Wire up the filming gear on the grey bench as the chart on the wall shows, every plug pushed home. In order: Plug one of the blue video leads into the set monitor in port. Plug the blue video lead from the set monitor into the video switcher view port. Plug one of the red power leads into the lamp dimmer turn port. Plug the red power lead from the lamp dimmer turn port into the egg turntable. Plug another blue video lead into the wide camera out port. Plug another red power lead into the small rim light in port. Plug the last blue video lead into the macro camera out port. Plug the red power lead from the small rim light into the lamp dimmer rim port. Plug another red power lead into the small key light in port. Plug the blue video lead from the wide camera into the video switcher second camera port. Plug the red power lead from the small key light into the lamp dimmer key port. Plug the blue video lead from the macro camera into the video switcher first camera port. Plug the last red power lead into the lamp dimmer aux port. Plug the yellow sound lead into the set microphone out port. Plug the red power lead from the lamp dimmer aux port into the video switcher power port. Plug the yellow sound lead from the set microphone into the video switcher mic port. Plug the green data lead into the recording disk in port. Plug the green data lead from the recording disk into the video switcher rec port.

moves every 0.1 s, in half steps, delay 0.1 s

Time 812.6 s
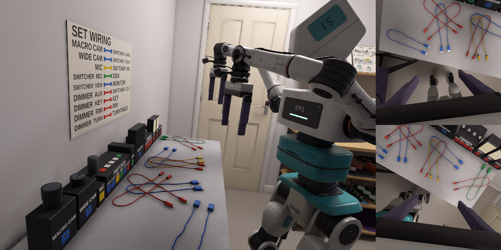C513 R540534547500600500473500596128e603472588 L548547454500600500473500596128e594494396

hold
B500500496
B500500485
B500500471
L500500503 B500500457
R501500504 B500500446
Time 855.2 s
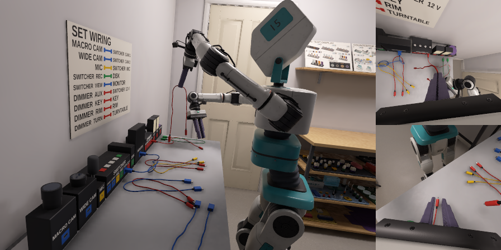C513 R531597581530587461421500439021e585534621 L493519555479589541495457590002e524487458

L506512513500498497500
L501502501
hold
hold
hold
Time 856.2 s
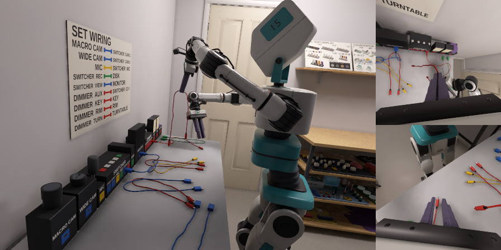C513 R531596581530587461421500439021e585534621 L495529559480590539492459591002e524489462

L518598466480496486500e483530496
L517594437475496487500e481528485
L515594420472498487500e480528472
L514594410474498486500e478528463
L516594409475498487500e478530460
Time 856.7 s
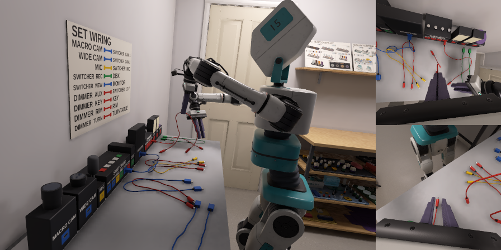C513 R531597581530587461421500439021e585534621 L500556545491598519486480597002e519498459

L516594406477500489500e480532456
L516594406481500490500e480534451
L516596409485500492500e482536444
L516598409489500494500e485538438
L514598410e490538429
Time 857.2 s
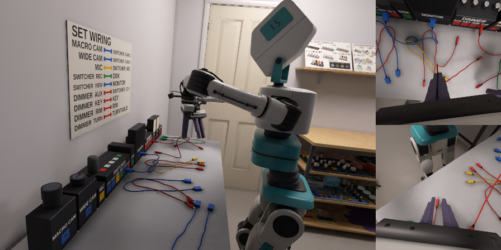C513 R531596581530587461421500439021e585534621 L504582519499600502484498599003e513507446

L514596413
L513588421
L513578433
L510558454
L505538472
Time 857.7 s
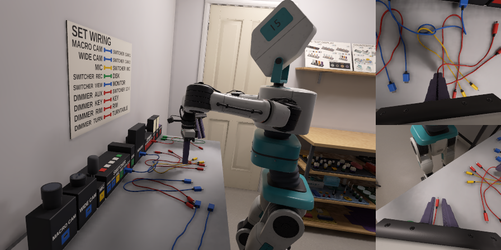C513 R531596581530587461421500439021e585534621 L507607498500600501484499599003e512518427

L501518486
hold
hold
hold
hold
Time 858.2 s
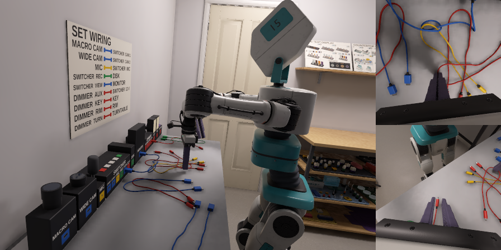C513 R531596581530587461421500439021e585534621 L508610496500600501484499599003e512520424

R500510500
R501522499
R501536499
R500542497
R500546497
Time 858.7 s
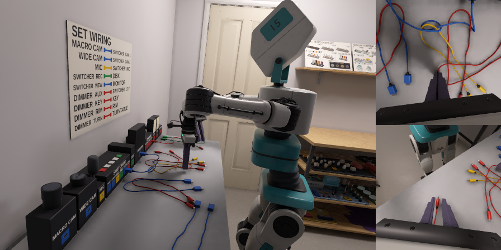C513 R531602581530587461421500439021e585536621 L508610496500600501484499599003e512520424

R500544500
R501536501501500501500
R500526500
R500518500
R500514500
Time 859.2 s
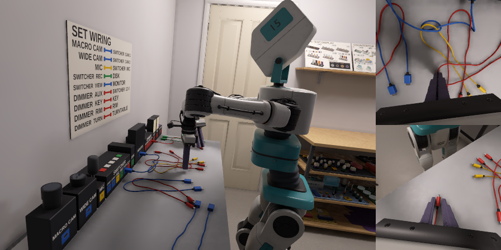C513 R531611581530588462421500439021e584541620 L508610496500600501484499599003e512520424

hold
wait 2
R500504500500500500479 L500500500500500500518
hold
hold
R500504500
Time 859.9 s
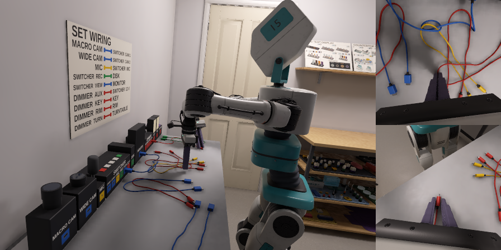C513 R531613581529588462421500439012e584541620 L508610496500600501484499599003e512520424

hold
hold
R500494500e499490501 L499492501
R500478500 L499476501
R494452502500508500500 L500460497499510501500
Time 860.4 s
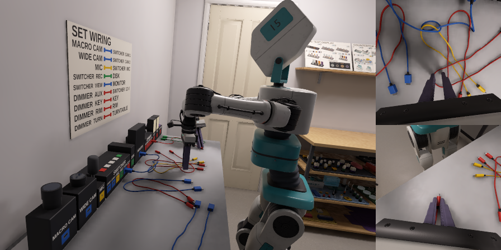C513 R531612581530588462421500439011e584541620 L508609496500600501484499599021e512520424

R487428509500520500500 L499450490498530504500
R473426518500536500500 L498456486500550506500e510470481
R459444529499552499500 L498476483501562507500
R448460535499564499500e522480513 L497492484502566509500
R447470539500570500500 L497498484502566509500
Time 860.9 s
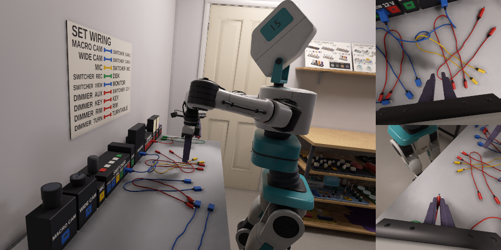C513 R524596586516587454405500468011e588535623 L507599493495600502524499597021e514514419

R447478539501570501500 L498500483502568509500
R446484542500568500500 L501500486504568507500
R445486543500568500500 L501498486505568506500
R446488545501570501500 L500498484508568506500e520504456
R448492546501570501500 L501500486508568506500
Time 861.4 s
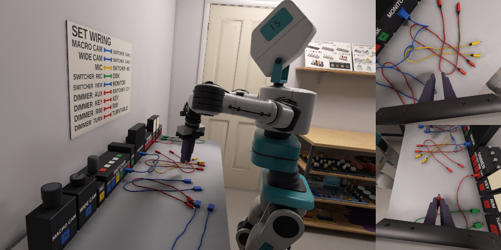C513 R509590597485588454406501533011e594532626 L507598488492599511578500562021e518516409

R448498546501570501500e517492507 L502498485507568505500
R447506549500570500500e512488505 L502498485507568502500
R449508548499570501500 L502500485508568501500
R450510549501570501500 L504500483508566501500
R451512551501570501500 L505496485508568501500e514504477
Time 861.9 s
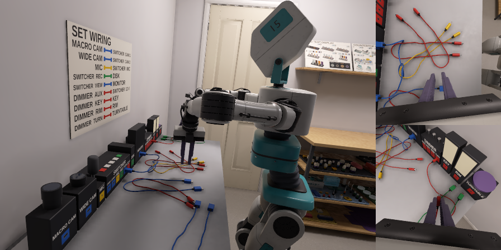C513 R495591611459588474447500585011e597530628 L508598484500598522600499503021e523519398

R451518551500570500500 L507498483510568499500
R449524551500568500500 L504498483509568498500
R446532545501558501500 L504500480507568496500
R444544533501540501500 L505498482509568495500
R448544519500522500500 L507498481507568493500e492502509
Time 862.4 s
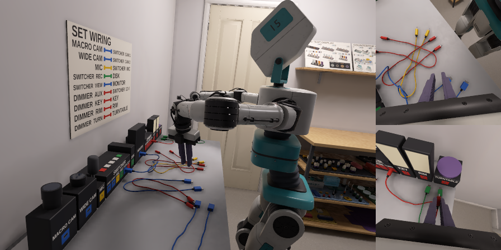C513 R482596623452588500500500600011e590530624 L509597480516596525585500447021e526522394

R463536509500510500500 L507498478506568495500
R479522503 L507498478505568493500
L507498478503570492500
L504498478502566493500
R500500500 L504498478502558493500
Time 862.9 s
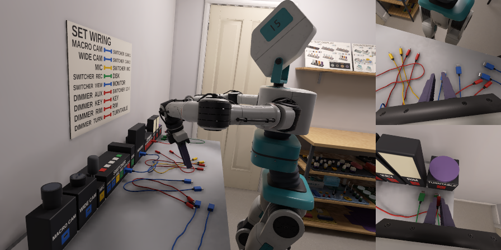C513 R474604625452587505510500599011e580534619 L511597473537592511529500404021e522524399

L503498482502546496500e486498526
L499500487500532497500e490494519
L499500493500518497500
L500500497
hold
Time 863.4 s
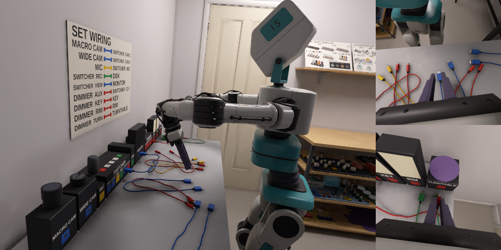C513 R473604625452587505510500599011e580534619 L511597470543590499497500400021e519524405

hold
hold
R488500505501500504500 L500512500500500500509
R475500508501500507500 L499524499
R476502506 L499534499
R481502503 L497542500
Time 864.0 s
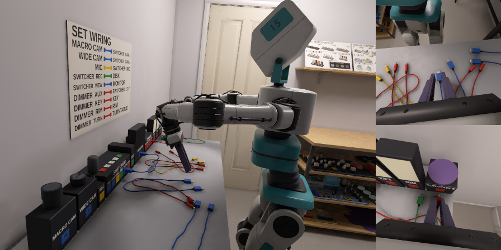C513 R470604626449586505510500600011e579535618 L511600469543590499498500400021e518525405

R484500500 L499546499
R486500502 L499546499500500503500
R486498502 L500536500
R486498502 L499524501e498506504
R476496503501500501500 L500518500e498502504
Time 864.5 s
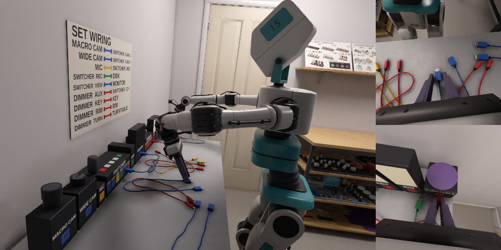C513 R467604627450586505510500599011e575536614 L511611469542591499497500400030e518530406

R467496502 L500514500e500502500
R470496502 Le500504500
hold
R493496501
R503498500 L497504500
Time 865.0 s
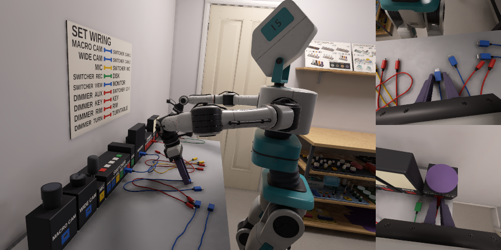C513 R465604627451587505510500600011e570536610 L511613469542591499497500400030e518531407

R504498499
hold
R503496497
hold
R500500500500500500500
hold
